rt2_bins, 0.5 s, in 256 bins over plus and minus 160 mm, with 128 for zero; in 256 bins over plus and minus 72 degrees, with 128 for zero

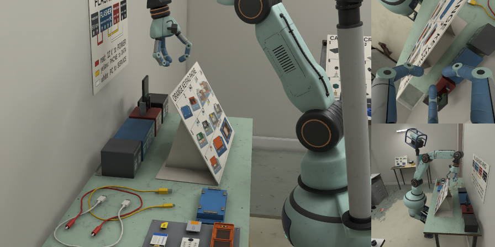R 412 -207 1104, -26 1 -97, 97 2 -26, 40, tips 0 -28 133, 24 14 132, -24 14 132. Base. Camera 179 1260 1472, 12 -93 -36, -99 -14 2

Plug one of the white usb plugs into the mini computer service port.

0 97 130 91 126 135 121 183 128 128 128 128 128 128 128 128 128 128 128 128
